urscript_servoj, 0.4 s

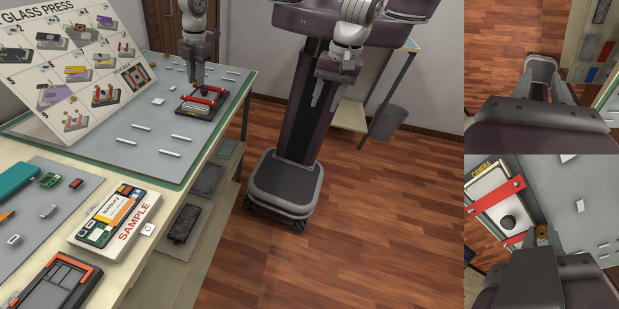R joints 27 33 38 89 0 19 -20, 397 -360 905, 1 -1 -100, -11 -99 1, 25. L joints -21 31 28 97 1 24 -160, 412 52 949, -1 -1 -100, 0 -100 1, 40. Torso joints 796. Base. Camera 1019 48 1253, -68 -28 -68, -43 90 6
servoj([0.4670, 0.5784, 0.6548, 1.5585, -0.0078, 0.3382, -0.3461]) # right
rq_move(187) # right
servoj([-0.3628, 0.5399, 0.4923, 1.6942, 0.0215, 0.4200, -2.7999]) # left
rq_move(147) # left
set_torso([0.796])
set_base([0.000, 0.000, 0.0000])

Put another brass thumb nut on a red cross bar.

servoj([0.4697, 0.5759, 0.6584, 1.5603, 0.0017, 0.3337, 0.5706]) # right
rq_move(198) # right
servoj([-0.3625, 0.5390, 0.4927, 1.6952, 0.0218, 0.4193, -2.8005]) # left
set_base([0.000, 0.000, 0.0003])
